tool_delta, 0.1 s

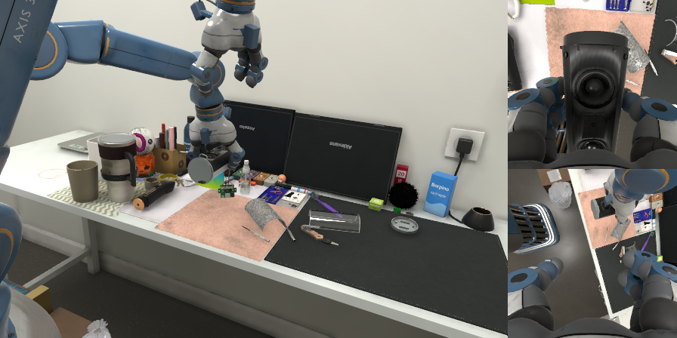R -40 83 643, -9 95 30, 67 -17 72, 70, tips 0 -47 115, 15 46 116, -15 45 116. L -71 299 826, 13 97 21, 94 -5 -33, 51, tips 0 39 115, 20 -34 117, -10 -35 117. Camera 473, 2 36 93, 100 -5 0

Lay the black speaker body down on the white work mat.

R500500500500500500499t500500500i500500500m500500500 L503505518503508506485t500472487i499523490m499524490
